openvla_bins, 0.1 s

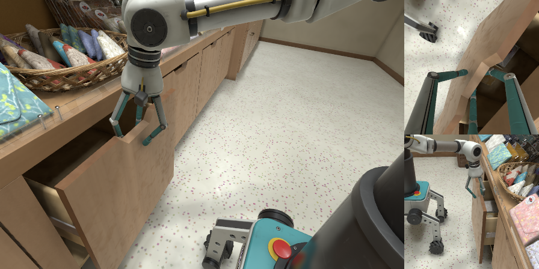R -161 11 520, -24 75 62, -91 -39 11, 29, tips 0 -18 199, 18 15 201, -16 15 201. Camera 783, 10 -79 -60

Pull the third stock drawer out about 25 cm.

142 132 125 128 128 128 21 128 128 128 128 128 128 128 128 128
